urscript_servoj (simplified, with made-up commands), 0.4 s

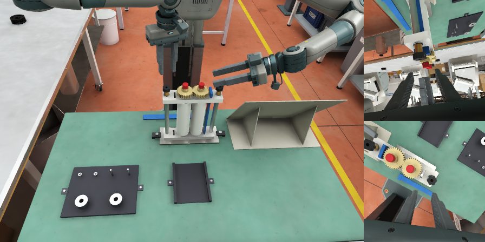R joints 96 31 -95 134 -87 86 82, 408 -99 1105, -2 -1 -100, 36 -93 0, 36. L joints 69 59 -92 120 -42 35 -79, 446 78 1091, -13 -92 -38, 99 -15 1, 54. Torso joints 841. Base. Camera 1111 -111 1602, -67 7 -74, 7 100 4
right: servoj([1.6677, 0.5380, -1.6510, 2.3448, -1.5155, 1.4967, 1.4334])
right: rq_move(184)
left: servoj([1.2128, 1.0373, -1.6055, 2.1004, -0.7310, 0.6165, -1.3720])
left: rq_move(148)
set_torso([0.841])
set_base([0.000, 0.000, 0.0000])

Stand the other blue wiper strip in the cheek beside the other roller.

right: servoj([1.5892, 0.3775, -1.7259, 2.3492, -1.5968, 1.4735, 1.2793])
left: servoj([1.4985, 0.9213, -1.7488, 2.0619, -0.9085, 0.8448, -1.1729])
set_base([0.000, 0.000, -0.0003])
